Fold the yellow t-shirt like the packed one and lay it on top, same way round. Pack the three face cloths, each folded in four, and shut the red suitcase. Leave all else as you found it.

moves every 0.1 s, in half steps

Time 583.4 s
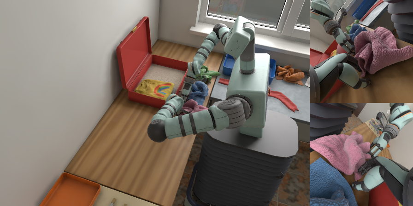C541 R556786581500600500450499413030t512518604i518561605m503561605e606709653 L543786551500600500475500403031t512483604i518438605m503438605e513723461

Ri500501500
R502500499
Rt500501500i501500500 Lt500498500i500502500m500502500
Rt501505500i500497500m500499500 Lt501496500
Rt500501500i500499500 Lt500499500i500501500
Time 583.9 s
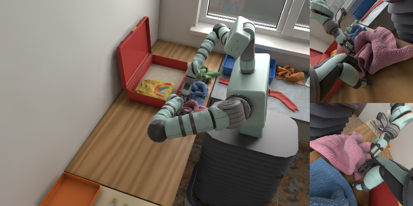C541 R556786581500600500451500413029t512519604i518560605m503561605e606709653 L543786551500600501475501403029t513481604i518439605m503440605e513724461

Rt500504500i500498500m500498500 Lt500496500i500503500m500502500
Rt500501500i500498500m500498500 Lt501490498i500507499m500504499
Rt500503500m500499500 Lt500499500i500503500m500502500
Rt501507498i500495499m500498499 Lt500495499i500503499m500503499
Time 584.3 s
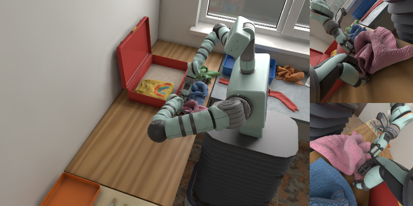C541 R556786581500600500451500413025t513522604i518559605m503559605e606709653 L543787551500600501475501403019t513475603i518443605m503443605e513724461

Rt500501500i500499500m501500500 L499498496t499504501i500500501m500500501
Ri500498500m500498500 Lt500501501m500502500
Rt500501500m500500501 L501498498t500499500m500501500
Rt501511497i500493498m500497499 Lt501488497i500507498m500504498
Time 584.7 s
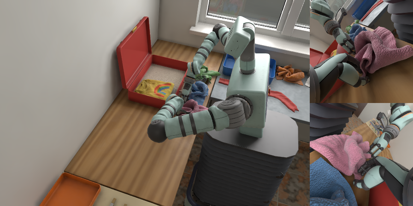C541 R556786581500600500451500413021t513524604i518557605m503558605e606709653 L543786550500600501475500403020t513477604i518443605m503444605e513723461

Rt502520493i500487496m500494498 Lt500501500i500502500m500501500
Rt502521492i499486496m500493498 Lt500501501i500502500m500502501
Rt502517493i499488496m500493498 L501498498t500501501m500499501
Rt501512495i499490497 Lt501490497i500506498m500503499
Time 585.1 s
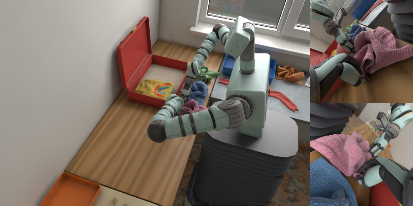C541 R556787581500600500451500413003t514536601i517551603m503552603e606709653 L543786550500600500475500403016t513474604i518446605m503446605e513723461

Rt501510497i500491498m500497500 Lt502482494i499511497m500506498
Lt501484494
Rt501509497m500497500 L501498498t501488495i500508497m500505498
Rt501511496i500490497m500495499 Lt502486494i500511496m501505498
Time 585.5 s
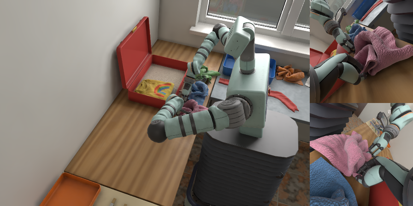C541 R556786581500600500451500413002t514536602i517550604m503551604e606709653 L543787550500600500475500403001t513464601i518451604m503451603e513723461

Lt502484493i500512495
Rt501514493i499488495m501494498 L501498498t502482491i499514494m500505498
Rt502520490i499484493m501492497 L501498496t503479489i499516493m500506498
Rt502522489i499483493 Li499517493m500507498
Rt502523488i499482492m500492497 Lt503479489
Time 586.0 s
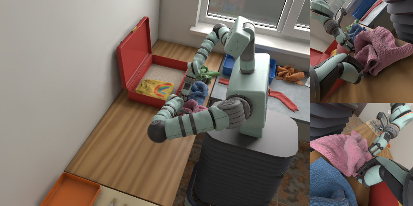C541 R556786581500600500451500413001t514536602i518550605m504550604e606709653 L543787550500600500475500403000t514463602i520452604m504453603e513723460

Rt502523487i499481492m500491496 Lt503478488i496517493m500507497
Rt503523487 Lt503477488m500507497
Lm500508496
Rt504524487i501480491 Lt503477487m501508497
Lt503476487
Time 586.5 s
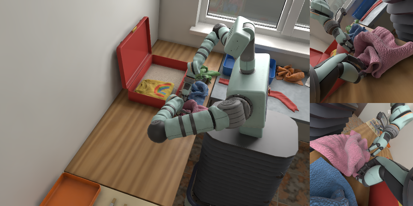C541 R556786581500600500451500413000t513537602i516550605m503549604e606708653 L543787550500600500475500403000t513462602i523456603m503454604e513723460

hold
Rm500491496 Li494514493m500508496
Lm500509496
Li495516493
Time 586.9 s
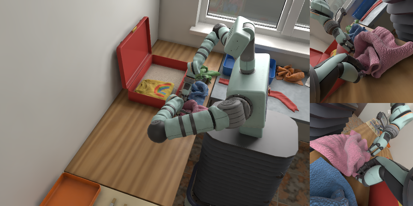C541 R556786581500600500451500413000t514537602i518550605m503549604e606708653 L543787550500600500475500403000t510461602i517454604m503454604e513723460

Li500518491
R501496498 L499496498t507477487
R498484499500502500500 L497484497500498500500m501509496
R490468501500504500500 L493468496500494500500
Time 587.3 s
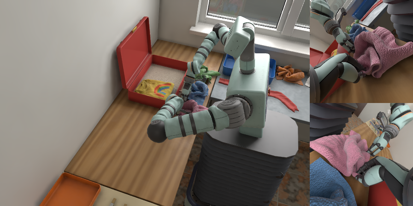C541 R556785581500600500450500413000t514537602i518550605m503549604e606708653 L542785549500600500476500403000t510461602i517455604m503455604e513722460

R484448501500506500500 L488450493500488500500
R480436502500506500500m501491496 L483436491500486500500i499518491
R477432501500508500500 L480432489500486500500
R477432499500508500500 L479432487500484500500t507476486i499518491
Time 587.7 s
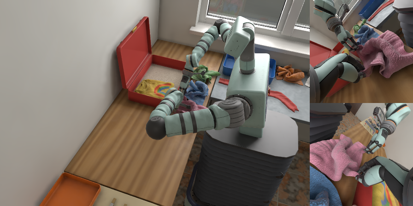C541 R551773582500600500446500416000t514537602i518550605m503549605e606700653 L538773548500600500485500401000t511461602i518455604m503455605e511714457

R476434497501510502500 L476434484500484500500m501509495
R475436495501512502500 L474436483501484502500
R475438495501514502500e489468493 L473438481501484504500
R473438494501516504500 L473438479503484503500
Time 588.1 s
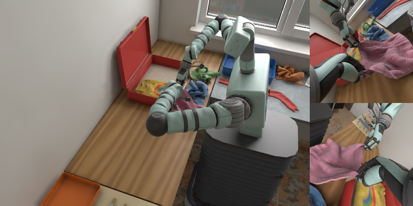C541 R545759581499600501439500421000t514537602i518550605m503549605e605693652 L532759544498600501498501400000t511461602i518455604m505455605e512703451

R474440489500516506500 L470440476503484503500
R473442487500516506500 L467442472501484504500
R473442485501518504500 L466442471501482504500
R471442481501518504500 L466442471501482504500
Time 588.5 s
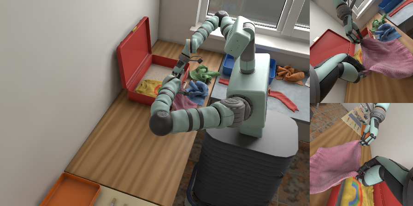C541 R539746579496600501429498430000t514537602i518550605m503549605e602687650 L525746539496600502511503401000t511461602i518455604m505455605e515693443

R471444480501516504500 L465444469501482504500
R471446480502516506500 L465446467503482503500
R473446479500516506500 L466446464503484503500
R473448479500516506500 L466448464501484504500
